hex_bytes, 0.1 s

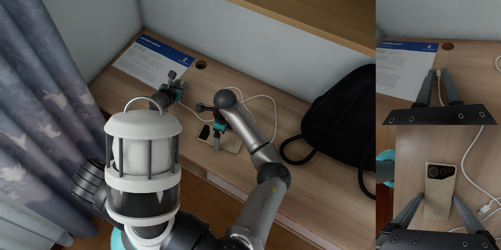R 67 1056 551, -1 100 -2, 42 3 91, 80. L -82 1056 798, 27 57 78, 94 0 -33, 24. Camera 1073, -4 87 50, 100 5 0

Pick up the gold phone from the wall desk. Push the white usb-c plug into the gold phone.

7FA7FD8108008008000007F6802812800800800B32
